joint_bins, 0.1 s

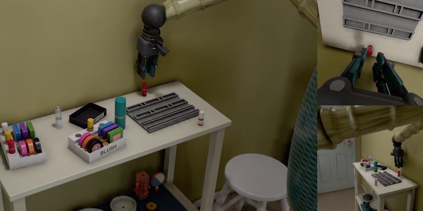R joints 110 41 59 96 95 70 -101, 826 -239 111, 13 -7 -99, 47 88 0, 26. Torso joints 606. Base. Camera -4 1143 953, 41 -75 -52, -85 -52 6

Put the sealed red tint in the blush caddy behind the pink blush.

127 128 127 128 126 126 129 60 128 128 128 128
